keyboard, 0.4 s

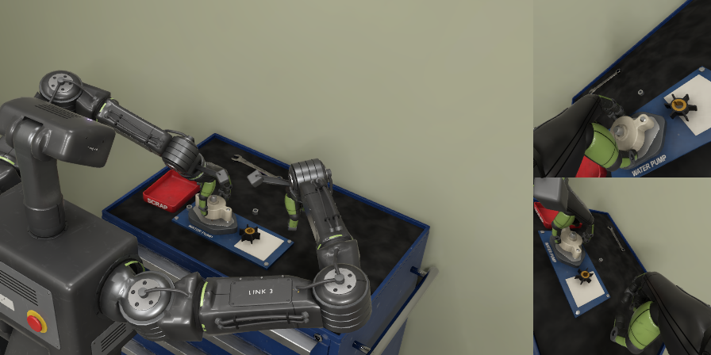R 114 1012 1219, -1 100 -2, 4 2 100, 10, tips 17 29 106, 18 65 108, 6 44 74, -10 40 66, -21 39 59. L -66 1088 1364, 0 100 0, -55 0 -83, 54, tips 15 -13 125, 24 -82 126, 6 -82 125, -10 -40 58, -21 -40 53. Base. Camera 2111, 3 59 81, 100 -6 0

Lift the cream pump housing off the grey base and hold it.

L> r40 x15 ring 0 -1 -1
